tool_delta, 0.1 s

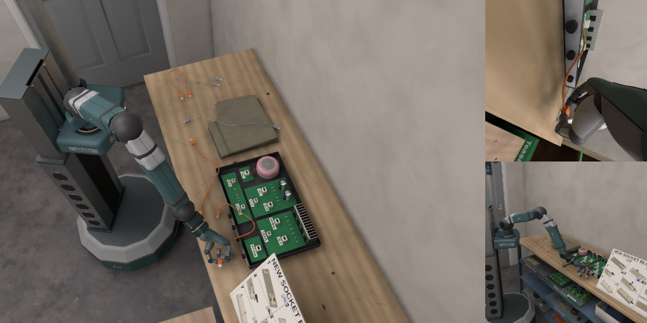R -79 1378 468, 6 59 -80, 100 0 8, 4, tips 17 32 107, 19 59 108, 6 45 63. Base. Camera 1410, 0 83 55, 100 0 0

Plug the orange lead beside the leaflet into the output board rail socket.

R489500492500500500496t503521488i503480487m500500500 B500500500
